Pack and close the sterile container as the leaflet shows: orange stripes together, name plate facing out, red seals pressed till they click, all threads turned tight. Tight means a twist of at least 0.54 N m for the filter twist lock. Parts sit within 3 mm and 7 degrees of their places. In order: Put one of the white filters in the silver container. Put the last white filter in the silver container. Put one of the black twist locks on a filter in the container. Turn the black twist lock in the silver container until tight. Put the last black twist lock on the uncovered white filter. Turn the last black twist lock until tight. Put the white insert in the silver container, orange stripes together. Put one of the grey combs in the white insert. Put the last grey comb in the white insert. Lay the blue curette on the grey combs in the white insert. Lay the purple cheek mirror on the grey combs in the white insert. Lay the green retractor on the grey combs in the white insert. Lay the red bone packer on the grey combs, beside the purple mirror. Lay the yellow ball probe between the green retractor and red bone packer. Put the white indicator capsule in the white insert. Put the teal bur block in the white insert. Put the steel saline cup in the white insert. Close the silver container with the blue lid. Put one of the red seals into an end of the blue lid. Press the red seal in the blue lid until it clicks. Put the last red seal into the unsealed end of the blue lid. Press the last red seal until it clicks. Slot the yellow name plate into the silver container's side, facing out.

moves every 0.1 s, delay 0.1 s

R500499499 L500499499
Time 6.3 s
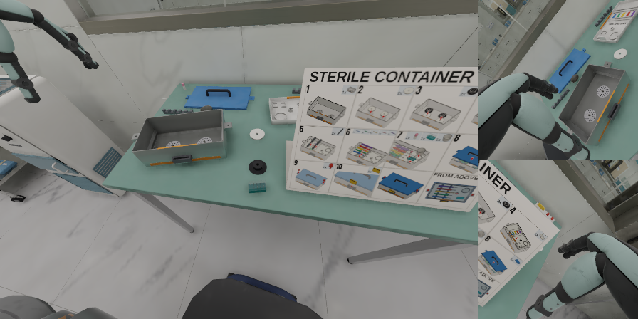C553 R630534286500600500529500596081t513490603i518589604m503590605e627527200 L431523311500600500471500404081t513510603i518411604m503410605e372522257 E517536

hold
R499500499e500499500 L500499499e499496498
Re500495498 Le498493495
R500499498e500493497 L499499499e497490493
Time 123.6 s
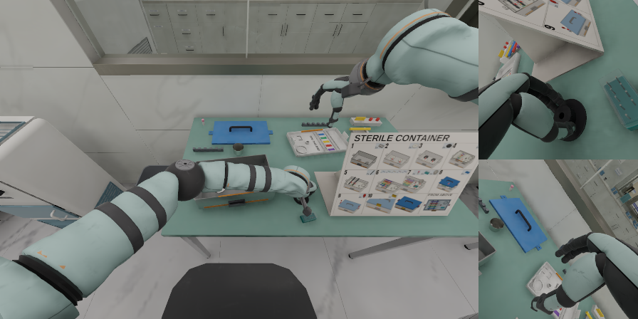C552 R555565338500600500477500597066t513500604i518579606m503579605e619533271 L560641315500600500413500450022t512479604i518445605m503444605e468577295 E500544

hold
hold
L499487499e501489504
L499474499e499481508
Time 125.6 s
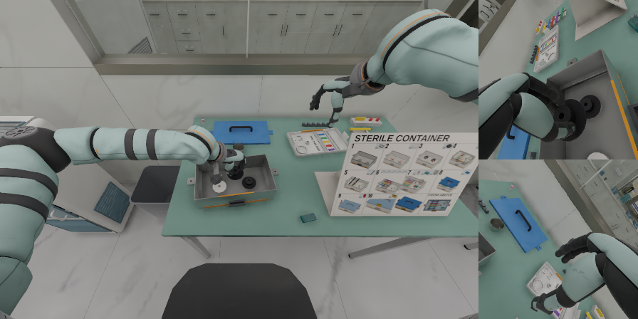C552 R555565338500600500477500597066t513500604i518579606m503579605e620533271 L494612326501600500419501441022t512479604i518445605m503444605e405556298 E500544

L465510505e478498485
L480511502500499500500e488503491
L491507500
hold
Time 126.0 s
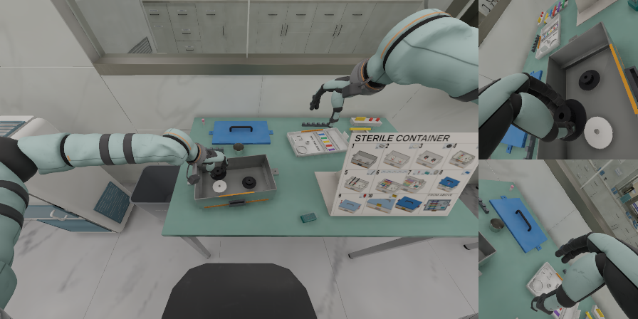C552 R555564338500600500477500597066t513500604i518579606m503579605e620533271 L481616328501600500420500440022t512479604i518445605m503444605e394555291 E500544

L500499499500500501500
hold
hold
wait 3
L501499499
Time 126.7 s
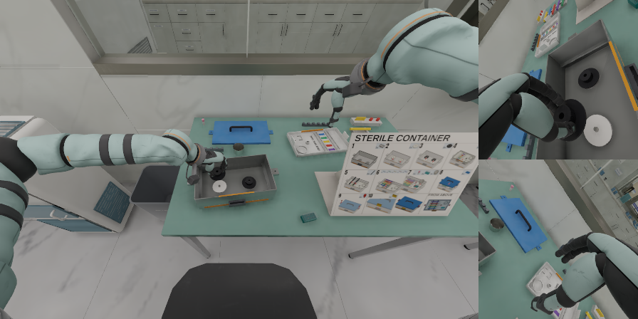C552 R555564338500600500477500597066t513500604i518579606m503579605e620533271 L481616328500600500420500440022t512479604i518445605m503444605e394555291 E500544

hold
hold
hold
L498506498500500498500
L497515497499500497500
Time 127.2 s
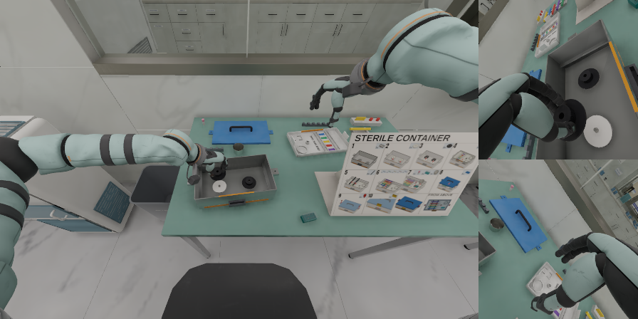C552 R555564338500600500477500597066t513500604i518579606m503579605e620533271 L481617328500600500420500440022t512479604i518445605m503444605e394555291 E500544

L497521497
L499523498500500499500
L500524498
L500524499
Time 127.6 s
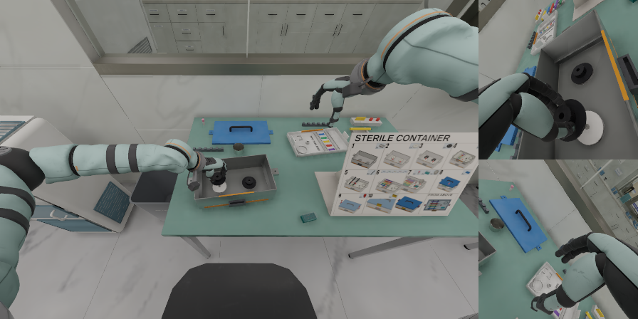C552 R555564338500600500477500597066t513500604i518579606m503579605e620533271 L480626327503600499420501440022t512479604i518445605m503444605e394562290 E500544

L500519499
L500515499
L500511499
L500508499
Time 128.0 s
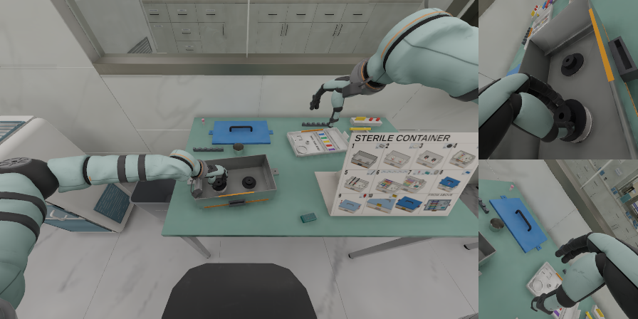C552 R555564338500600500477500597066t513500604i518579606m503579605e620533271 L480635327503600499420502440022t512479604i518445605m503444605e395568289 E500544

hold
hold
L499500498500517500500
L499500497500533500500
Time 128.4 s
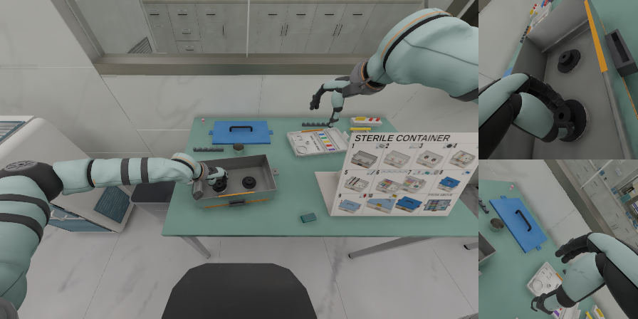C552 R555564338500600500477500597066t513500604i518579606m503579605e620533271 L480637327503600499420502440022t512479604i518445605m503444605e395570289 E500544

L498500500501537500500
L498499501502538500500
R499498499 L498499500502539499500
L498499499501541498500
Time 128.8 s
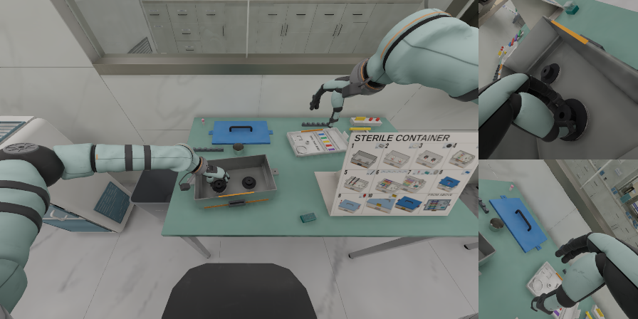C552 R555564338500600500477500597066t513500604i518579606m503579605e619533271 L480637327501600499401501488022t515479604i517445606m503444605e399563294 E500544

L498499499500542499500
L498499500501542500500
L498499500501542499500
L498499500501542499500t498479493m501508497
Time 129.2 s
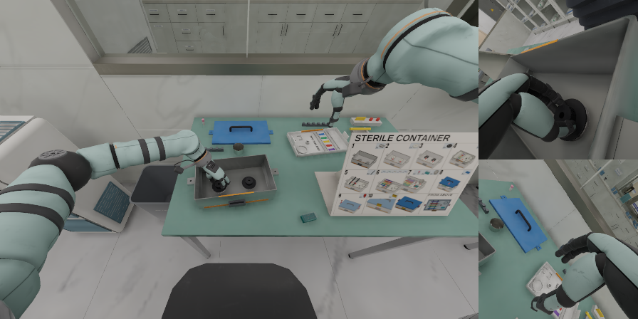C552 R555564338500600500477500597066t513500604i518579606m503579605e620533271 L480637327502600499413503549022t515479604i517444606m503444605e408570296 E500544

L498499500502542500500e539499514
L499499500502541500500
L499499501501541500500
L499499501501542500500
